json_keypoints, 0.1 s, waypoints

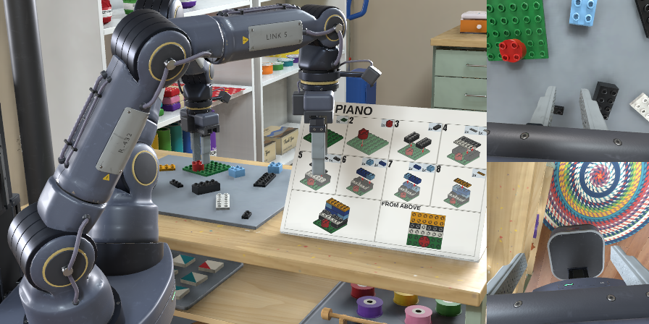R 440 40 257, 0 0 -100, 0 -100 0, 110. L 113 660 77, 0 1 -100, 70 -72 0, 30. Base. Camera 494 -1295 642, -13 95 -28, 99 13 -3
{"right": {"points": [439.7, 40.3, 377.5, 440.0, 105.0, 257.3, 439.8, -25.0, 257.6]}, "left": {"points": [112.5, 659.2, 196.6, 130.6, 642.1, 76.5, 95.4, 678.3, 76.7]}, "base": [0.0, 0.0, 0.000]}

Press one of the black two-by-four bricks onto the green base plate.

{"right": {"points": [439.6, 40.1, 377.4, 439.8, 104.9, 257.3, 439.6, -25.1, 257.5]}, "left": {"points": [128.9, 611.6, 196.6, 146.7, 593.6, 76.6, 112.0, 630.3, 76.6]}, "base": [0.0, 0.0, -0.001]}
